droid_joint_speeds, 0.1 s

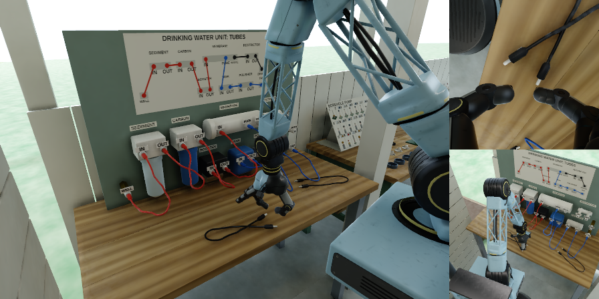R joints -20 33 -17 137 13 9 -20, 501 5 55, 5 -12 -99, 97 23 2, 26, tips 0 -26 158, 30 125 157, 0 23 160, -30 125 157. Torso joints 535. Base. Camera 8 627 636, 71 -58 -39, -64 -76 -3

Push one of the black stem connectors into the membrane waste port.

[0.09, 0.10, 0.03, -0.31, -0.09, 0.25, 0.15, 0.83, 0.000, 0.000, 0.000, 0.000, 0.000, 0.000, 0.000, 0.000, 0.000, 0.000, 0.000, 0.000, 0.001, 0.000, 0.000, 0.00]
